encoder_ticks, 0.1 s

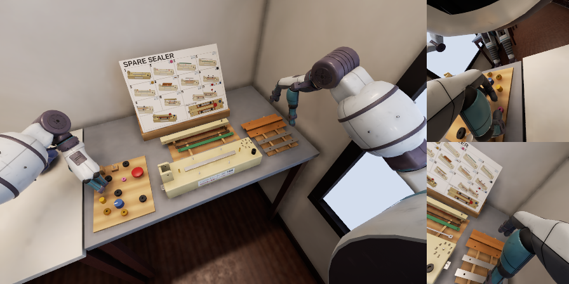R joints 16 53 14 119 46 -83 23, 584 -510 1021, 0 0 -100, 99 -15 0, 119, tips 21 -14 152, 30 130 154, 6 130 155. L joints 72 35 -64 73 96 -103 -115, 657 212 847, -1 0 -100, 87 50 -1, 12, tips 24 -35 133, 26 -82 135, 8 -54 93. Torso joints 524. Base. Head -24 48. Camera 153 -31 1497, 61 -27 -75, -41 -91 0
2232,2656,2206,3399,2566,1105,2311,119,21,-14,152,30,130,154,6,130,155,2863,2450,1319,2884,3140,875,742,12,24,-35,133,26,-82,135,8,-54,93,524,0,0,2048,1775,2599

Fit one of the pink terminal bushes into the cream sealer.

2232,2656,2206,3400,2566,1104,2311,119,21,-14,152,30,130,154,6,130,155,2857,2447,1317,2876,3133,882,733,12,24,-35,133,26,-81,135,8,-54,92,524,0,0,2048,1775,2599
